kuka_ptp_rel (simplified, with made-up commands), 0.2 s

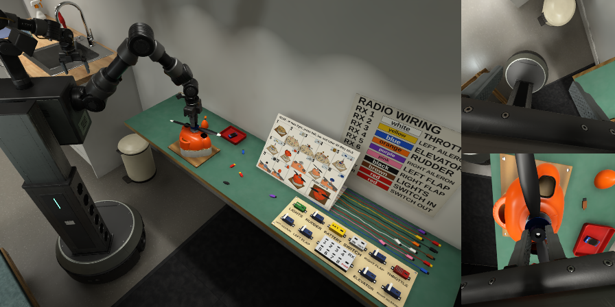R joints 6 140 -82 112 -12 29 -154, 95 -698 174, -1 1 -100, 90 -43 -1, 24. L joints 143 -13 -133 90 -30 52 -159, 484 -41 289, 0 0 -100, 0 -100 0, 110. Torso joints 722. Base. Camera -1130 -772 1113, 72 -7 -69, -9 -100 0

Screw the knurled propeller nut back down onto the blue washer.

R: PTP_REL {A1 0.28, A2 -1.40, A3 -0.09, A4 -0.65, A5 -0.32, A6 -0.60, A7 2.25}
R: GRIP(0.1)
L: PTP_REL {A1 -0.05, A2 -0.43, A3 0.05, A4 -0.47, A5 -0.08, A6 0.29, A7 0.09}
